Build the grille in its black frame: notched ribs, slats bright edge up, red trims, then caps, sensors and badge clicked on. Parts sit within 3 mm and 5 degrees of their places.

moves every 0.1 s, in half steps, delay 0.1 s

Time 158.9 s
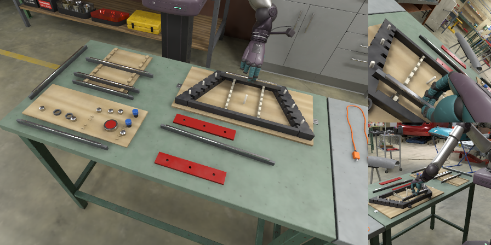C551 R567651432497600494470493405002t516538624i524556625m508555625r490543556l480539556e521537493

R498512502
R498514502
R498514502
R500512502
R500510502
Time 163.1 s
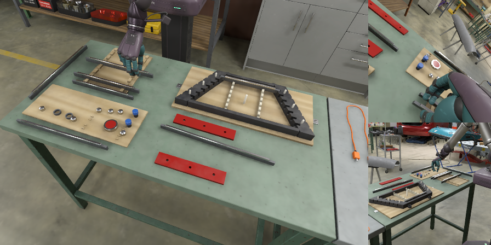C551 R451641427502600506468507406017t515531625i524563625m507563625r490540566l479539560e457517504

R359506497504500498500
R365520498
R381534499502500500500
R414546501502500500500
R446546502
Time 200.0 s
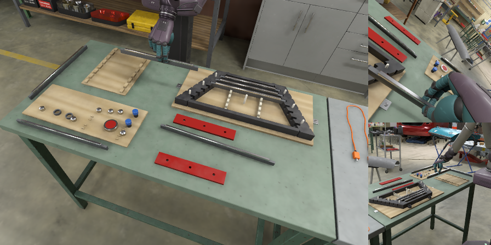C551 R487636439497600496468495405002t515539624i524556625m506557625r490542557l480538557e519517518

R632498456
R632498456e553530510
R632498456e551534507
R634500458e549536503
R634500458e546540497
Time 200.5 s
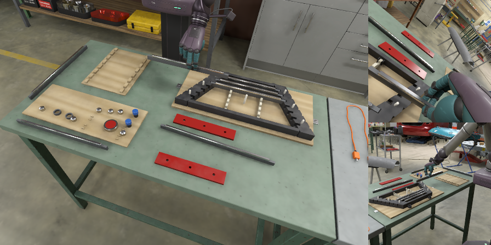C551 R514636429497600495467495406002t515539624i524556625m506557625r490542557l480538557e530524520

R632498456e544542493
R632498456e543546487
R632498456500500498500e540550484
R632502456e540554478
R630506456
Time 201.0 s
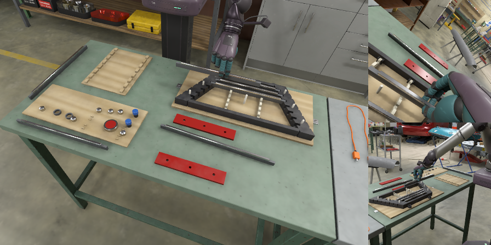C551 R542636420497600495467495406002t515539624i524556625m506557625r490542557l480538557e539533518

R622520459
R609534464
R580546475
R547548487
R519534494
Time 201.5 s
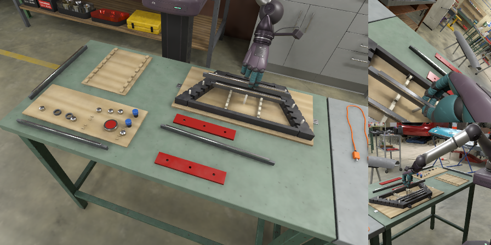C551 R565643412497600496467495406002t515539624i524556625m506557625r490542557l480538557e546547512

R506518499
hold
hold
hold
hold
R498502502
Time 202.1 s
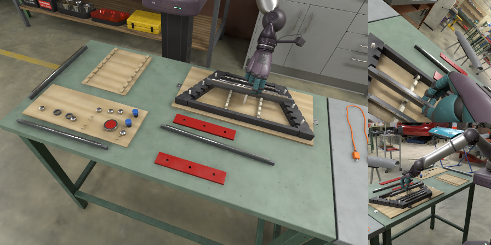C551 R566646412498600495467495406002t515539624i524556625m506557625r490542557l480538557e547549512

R498506504
R498510504
R498512504
R498514504
R498514504
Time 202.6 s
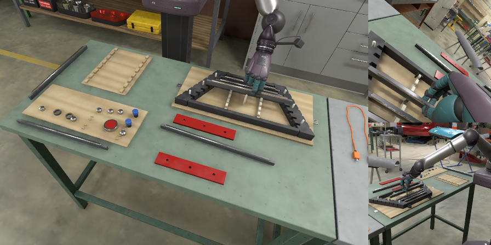C551 R566649412498600495467495406002t515539624i524556625m506557625r490542557l480538557e547550511

R500512502
R500512502
R498512502
R498512502
R498512502
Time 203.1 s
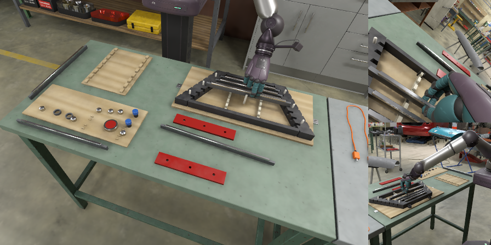C551 R567652412498600495467495406002t515539624i524556625m506557625r490542557l480538557e548552511

R498512502
R498514502
R498512502
R498510502
R498506502
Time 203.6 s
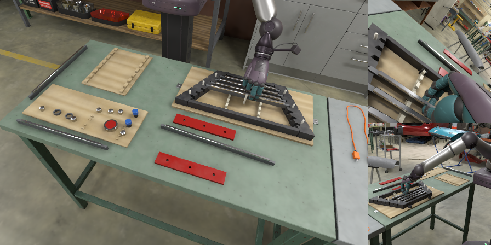C551 R566655412498600495467495406002t515539624i524556625m506557625r490542557l480538557e549554510

hold
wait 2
Rt503523490i497488495m499489494l500499501
Rt501510497i499495498m500495498
Rt500499500i500501500m500501500l500501500
Rt500497500i500503500m500503500l500501499
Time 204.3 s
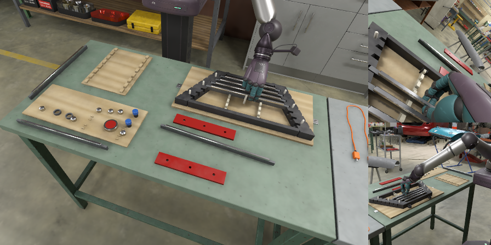C551 R566655412498600495467495406003t515538624i524557625m506557625r490542556l479537557e549554510

Rt500496500i500505500m500505500
Rt500493500i500506500m500506500r500500503l500500501
Rt500492500i500504500m500504500r500499504
Rt500492500i500501500m500501500r500497505
R501498506t500492501r500499506l500501501
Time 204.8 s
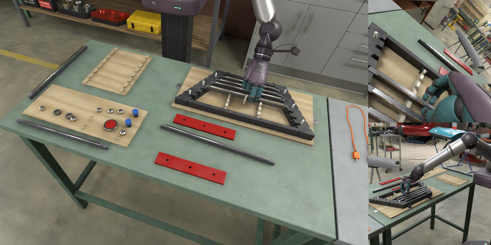C551 R566655411498600495467495406013t515535623i524563625m506564625r490541559l479538558e549554510

R501480506t500491501
R499456506r500501503l500501501
R478432500t500491501r500500502
R449420489t500494501l500500501
R411430479t500502501
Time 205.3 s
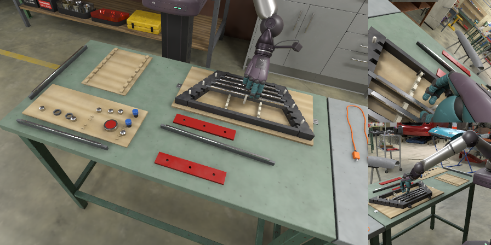C551 R565648412498600495467495406022t515526624i524563625m506563625r490540565l478539559e546548511

R386450472502500500500t500505500
R372472469
R366486468
R364494468
R364496466
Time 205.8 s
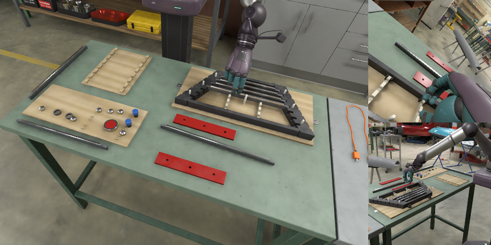C551 R541640405498600496467496406018t515530624i524563625m506563625r490540566l478539560e534538505

R364498466502498498500
R364498468
R362498468
R362498468
R364498468
